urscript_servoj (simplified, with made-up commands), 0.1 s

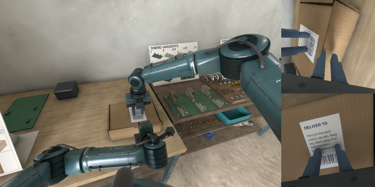R joints 102 12 -121 82 104 -62 59, 504 -44 96, 6 1 -100, 9 -100 0, 31. L joints 46 3 -86 106 -6 -107 -1, 415 -52 79, 78 8 -62, -61 -7 -79, 12. Torso joints 420. Base. Camera 113 -10 538, 77 -9 -63, -12 -99 0
right: servoj([1.7828, 0.2159, -2.1158, 1.4383, 1.8174, -1.0873, 1.0301])
right: rq_move(183)
left: servoj([0.8035, 0.0586, -1.5055, 1.8560, -0.1058, -1.8700, -0.0156])
left: rq_move(226)
set_torso([0.420])
set_base([0.000, 0.000, 0.0000])

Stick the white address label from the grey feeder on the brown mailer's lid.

right: servoj([1.7909, 0.2371, -2.1204, 1.5036, 1.8447, -1.0981, 1.0609])
left: servoj([0.8042, 0.0607, -1.5034, 1.8425, -0.1018, -1.8602, -0.0170])
left: rq_move(227)
